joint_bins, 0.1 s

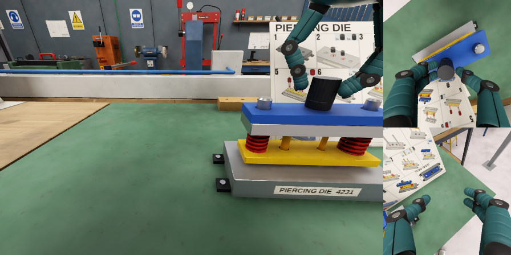R joints 124 71 -109 118 -120 51 -8, 575 -174 1072, 72 9 -69, 12 -99 0, 65, tips 0 -42 145, 12 40 147, -12 40 147. L joints 110 53 -86 100 -75 83 170, 460 102 1014, 0 0 -100, -21 98 0, 32, tips 0 25 145, 12 -24 147, -12 -24 147. Torso joints 471. Base. Head 46 26. Camera 172 66 1053, 63 65 -44, 72 -70 0

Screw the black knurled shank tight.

128 128 128 128 128 128 128 133 128 128 128 128 128 128 128 128 128 128 128 128 128 128 128 128 53 128 125 128 128 131 128 128 132 128 128 128 128 128 128 128
